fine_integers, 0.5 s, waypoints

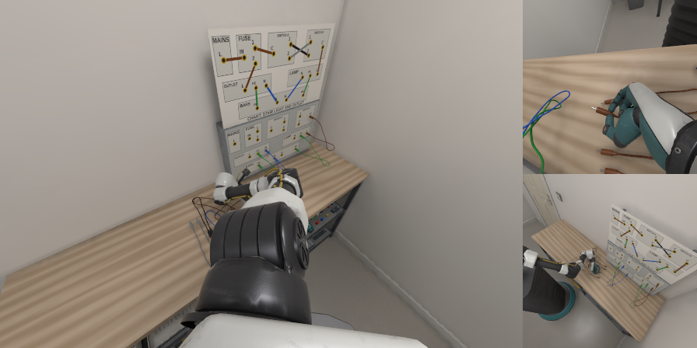R 63 -669 59, -37 -72 -59, -60 67 -44, 0, tips 17 36 106, 19 56 108, 7 45 63, -10 43 56, -22 42 51. Base. Head -84 43. Camera -3 -89 750, 8 -73 -68, -99 -10 0
6309,-66928,5875,6129,-22770,8896,0,1673,3586,10561,1850,5625,10783,663,4542,6261,-989,4310,5576,-2189,4212,5099,0,0,0,-14673,7483

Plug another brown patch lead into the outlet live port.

7138,-68148,8603,-157,-21538,12895,43,1848,4397,10148,1982,4840,10289,667,4450,6340,-999,4335,5552,-2153,4217,5113,-27,-26,-1,-14649,7483
